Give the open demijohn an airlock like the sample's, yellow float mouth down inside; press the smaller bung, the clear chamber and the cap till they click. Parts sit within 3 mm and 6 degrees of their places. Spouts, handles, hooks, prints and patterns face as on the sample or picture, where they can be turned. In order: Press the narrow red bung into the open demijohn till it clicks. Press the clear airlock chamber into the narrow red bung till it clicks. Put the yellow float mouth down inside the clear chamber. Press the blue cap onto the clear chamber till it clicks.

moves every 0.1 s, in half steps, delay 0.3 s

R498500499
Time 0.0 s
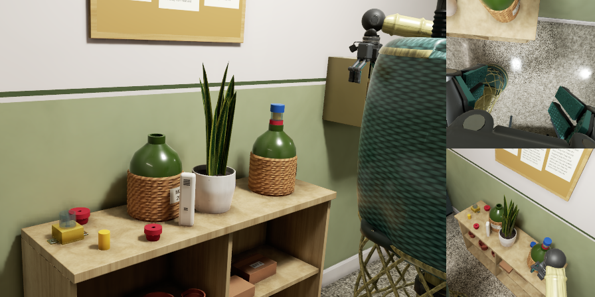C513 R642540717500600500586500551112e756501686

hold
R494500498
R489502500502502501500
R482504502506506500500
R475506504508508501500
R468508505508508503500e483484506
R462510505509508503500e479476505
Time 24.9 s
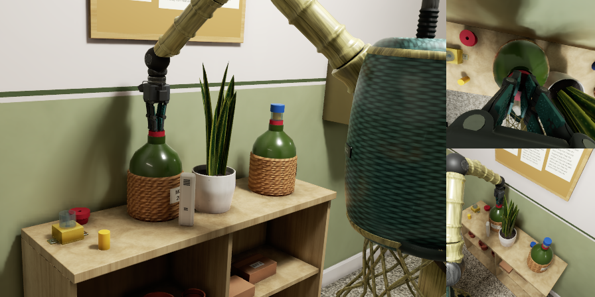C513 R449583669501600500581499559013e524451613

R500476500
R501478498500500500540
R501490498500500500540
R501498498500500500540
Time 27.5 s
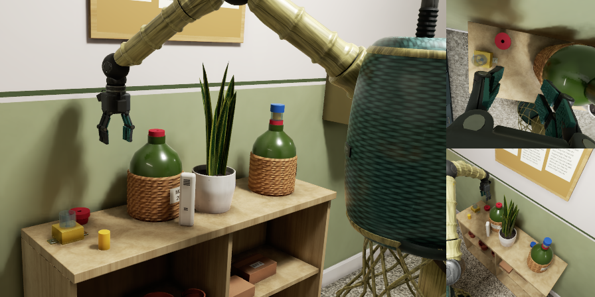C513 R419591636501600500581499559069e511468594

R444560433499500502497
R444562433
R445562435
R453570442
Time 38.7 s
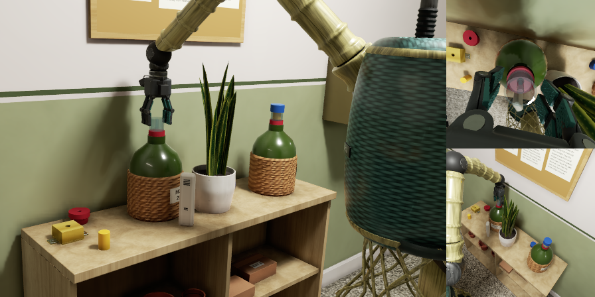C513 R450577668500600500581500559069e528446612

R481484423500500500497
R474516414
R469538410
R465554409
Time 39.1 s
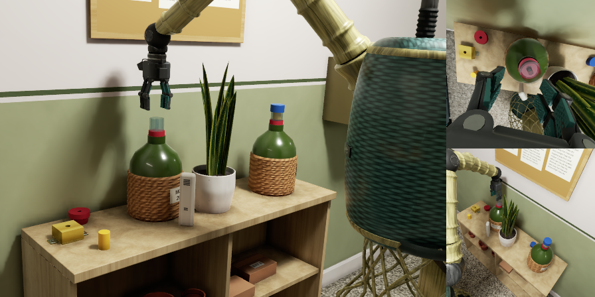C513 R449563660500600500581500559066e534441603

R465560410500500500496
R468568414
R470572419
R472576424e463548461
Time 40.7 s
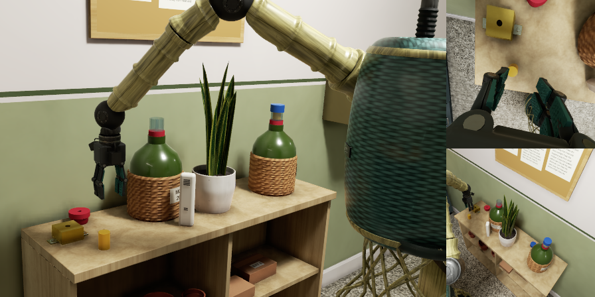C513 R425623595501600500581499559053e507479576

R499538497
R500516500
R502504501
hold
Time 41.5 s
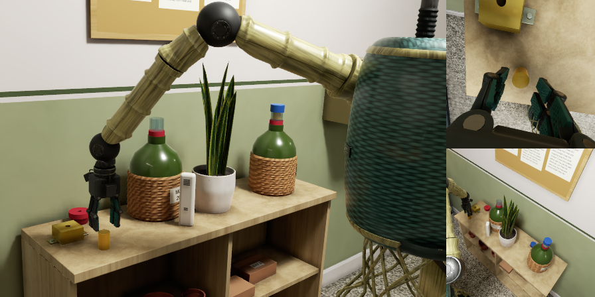C513 R423643590500600500581500559053e501494575

R497528501
R500516500
R500504500
hold
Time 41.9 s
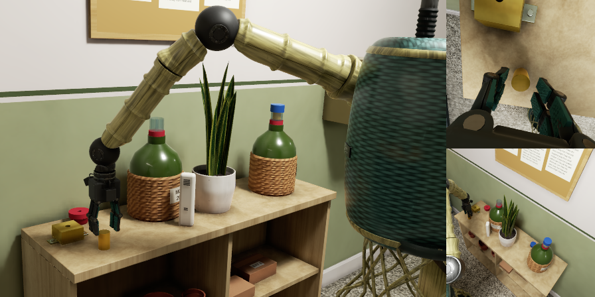C513 R423647590500600500581500559053e500497575

R500500500500500500477
hold
hold
hold
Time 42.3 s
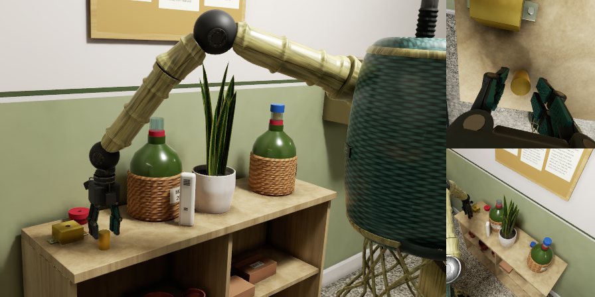C513 R423650590500600500581500559053e499499576

hold
R500498500500500500497
R500498500500500500497
R501500498500500500497
R501500498
R500498500
R500486500
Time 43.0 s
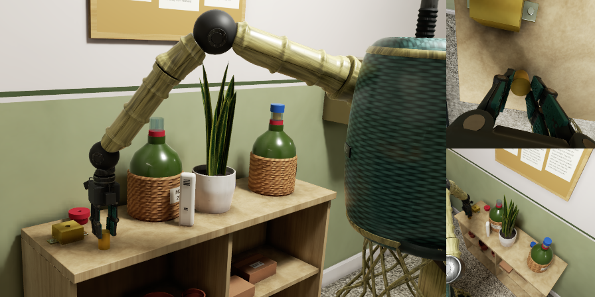C513 R423650590500600500581500559032e499499576

R502472501
R502446505
R504426512
R511412528
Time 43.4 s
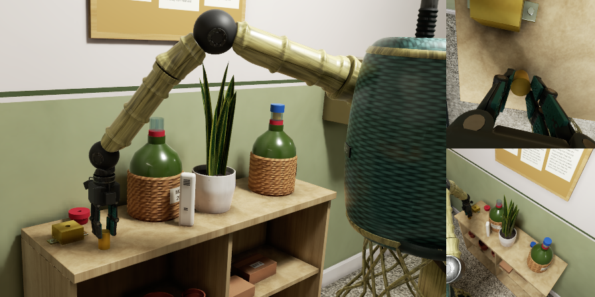C513 R423649590500600500581500559032e499498576

R517406540
R521408554
R523410564
R525414567
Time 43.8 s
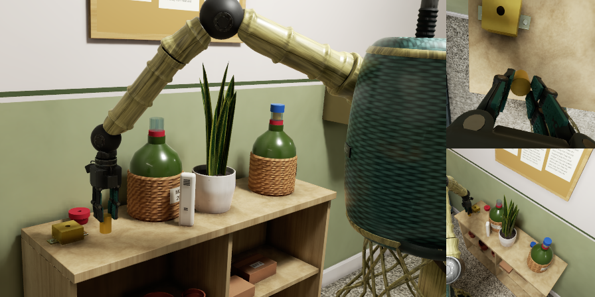C513 R424634593500600500581500559032e503487577

R523414564e533438527
R523414564
R523414564
R521414565
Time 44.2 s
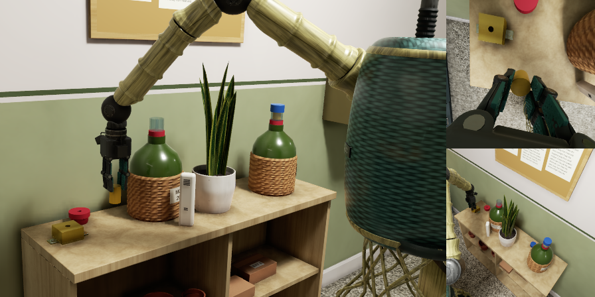C513 R429615606500600500581500559032e510471584

R522414568
R521414565
R521414565
R520414567
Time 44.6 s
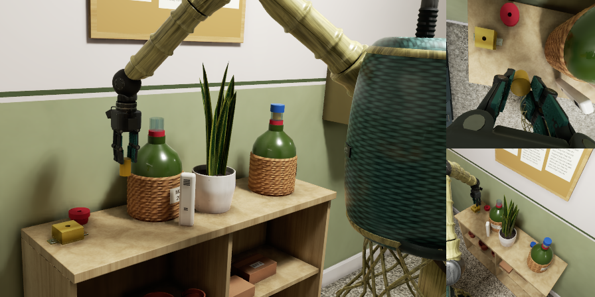C513 R433597620500600500581500559032e518458590

R521416565
R520416567
R518416566
R519416569
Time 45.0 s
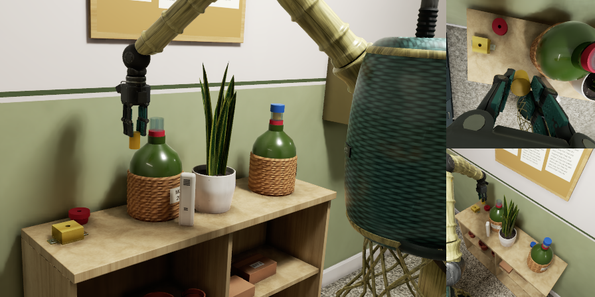C513 R438578634500600500581500559032e527447598

R523424572
R529444579
R532466580e521486535
R530492569
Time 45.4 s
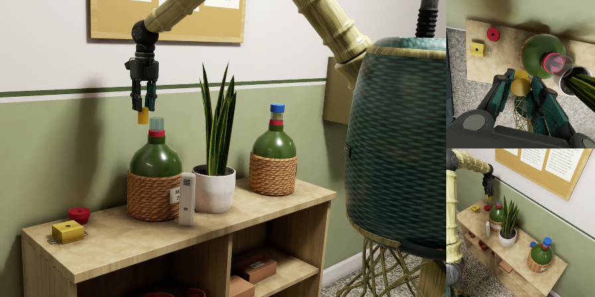C513 R442560648500600500581500559032e535439605

R521510546
R512522526
R505524508
R502514501
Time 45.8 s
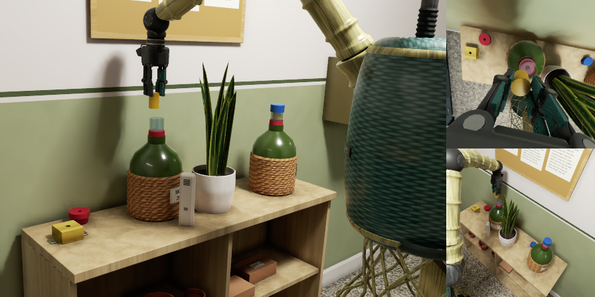C513 R448552665500600499581500559032e540436613

R501504498
hold
hold
R499506497
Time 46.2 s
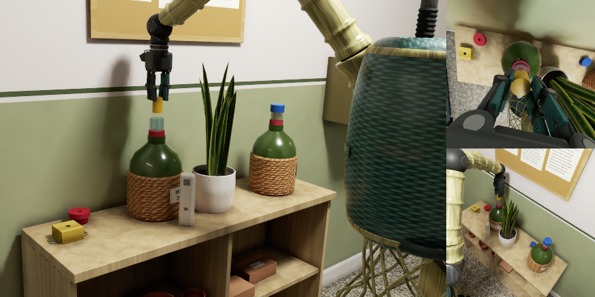C513 R450556668500600500581500559032e540437616

R498514499
R500524500
R501530498
R501534498
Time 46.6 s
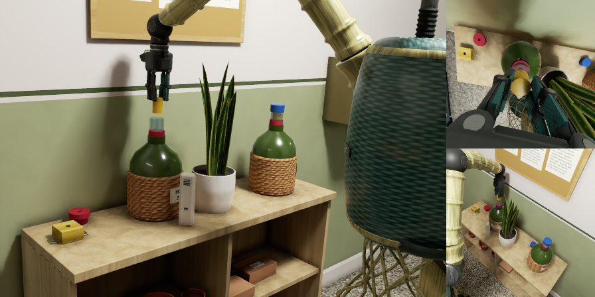C513 R450557668500600500581500559032e539437616

R501536498
R500538500
R500538500
R500528500
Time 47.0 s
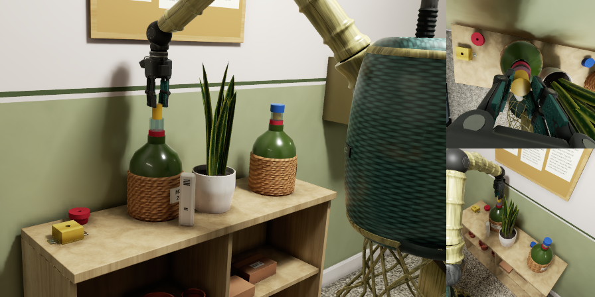C513 R450563668500600500581500559032e537439617

R500512500
hold
hold
hold
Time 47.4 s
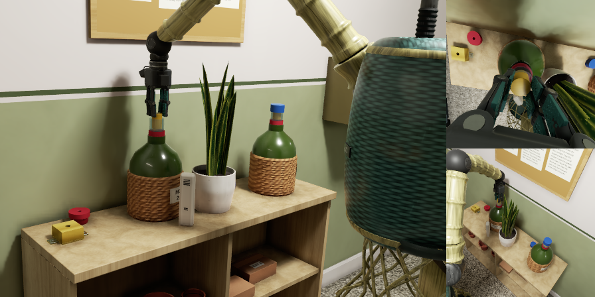C513 R450571668501600500581500559032e534442618

R501500498500500500527
hold
hold
hold
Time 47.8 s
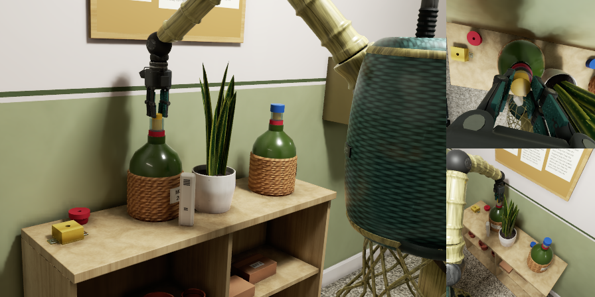C513 R450571668500600500581500559032e534442618

hold
hold
R500486500
R501472498
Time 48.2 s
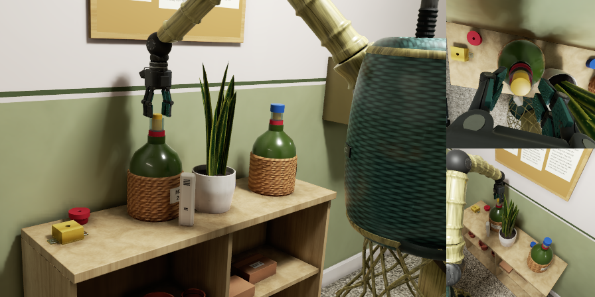C513 R450571668500600500581500559059e534442618

R510462491
R523462479
R542474460500502500500
R562488442
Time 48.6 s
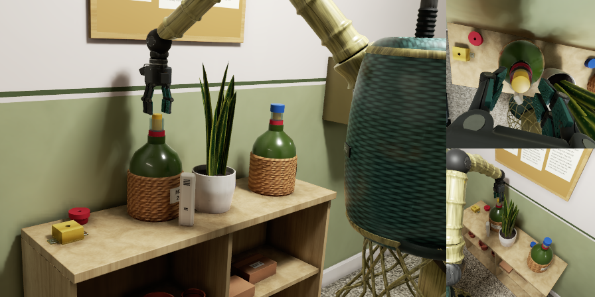C513 R450567668500600500581500559059e535441618

R575494429500502500500
R581494423500502500503
R583496424
R584498427501502498500
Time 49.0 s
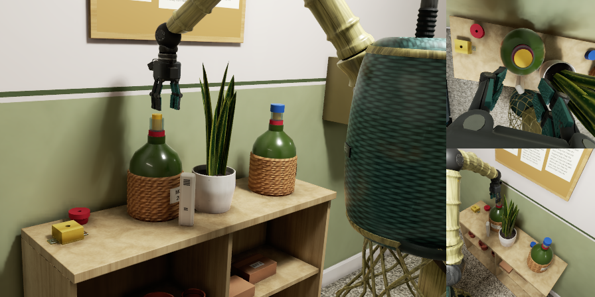C513 R460563659500600500581500558059e543434612

R588502434499504497500
R593508443
R602516461498502499500
R605524481500504500500
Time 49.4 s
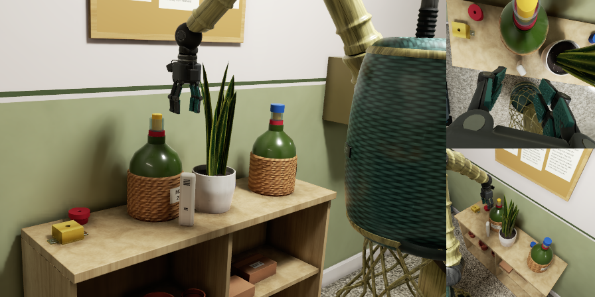C513 R478562643500600501582500557062e556425600

R603532504501504498503
R600538524499502497500
R590542544499502497500
R586544557
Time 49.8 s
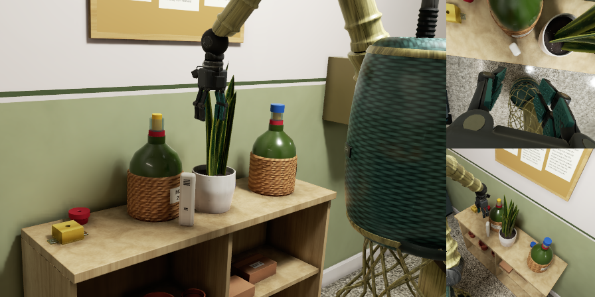C513 R500566636499600501584500555062e568419595

R581546564500504500500
R580546566
R578546567501502498500
R577546569501502498503
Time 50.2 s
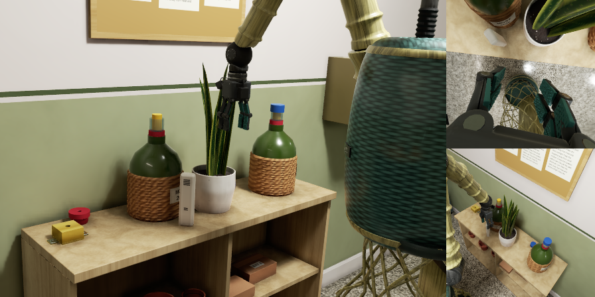C513 R519575645500600500584500554065e573417604

R571546573503502499500
R567548578503504499500
R556550585
R544550590
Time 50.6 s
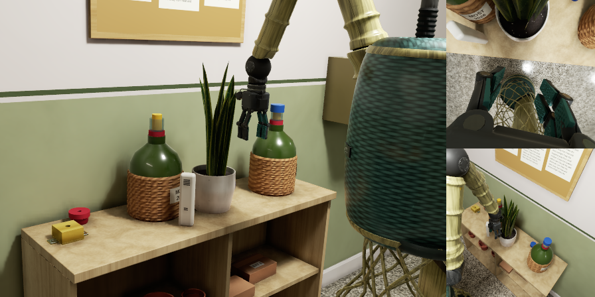C513 R536585660499600499586501552069e575418623

R527550600503504499500
R513548603503504499503
R496546603
R481542604503502499500
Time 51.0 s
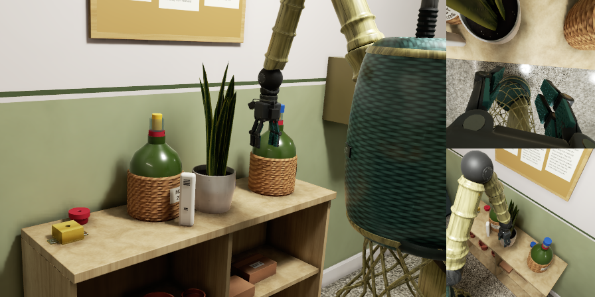C513 R547596678499600499586501550068e575423644

R467538603503504499500
R455536599
R446534595502502501500
R442530594502502501500
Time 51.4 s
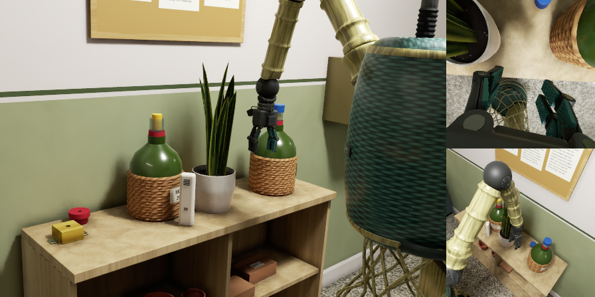C513 R546605699500600499588500548071e571434662

R442530594502504501503
R443530592
R441530591502502501500
R444530590502502501500
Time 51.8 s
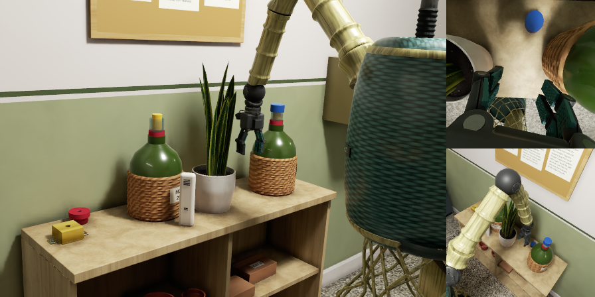C513 R535613719500600499588500547071e564445674

R448542585
R455556577501502503500
R470576559
R484592539
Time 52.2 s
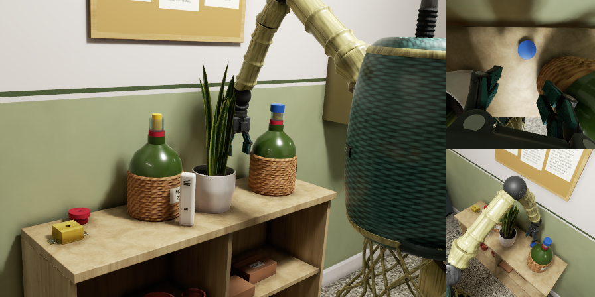C513 R523620739501600499589500545074e557458683

R496594518
R504584506
R507560498
R503534497
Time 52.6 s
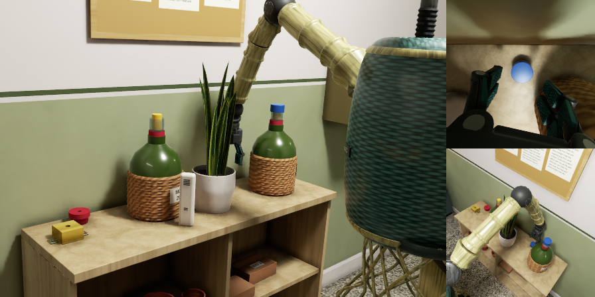C513 R517638750501600499590500544074e552476694

R499514496502500501500
hold
hold
hold
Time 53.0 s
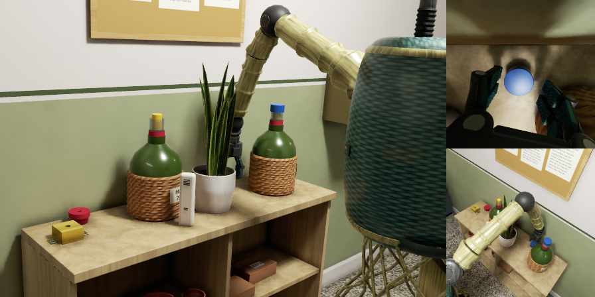C513 R518650752500600499590500544074e550486699

hold
hold
R500498494
R501500492
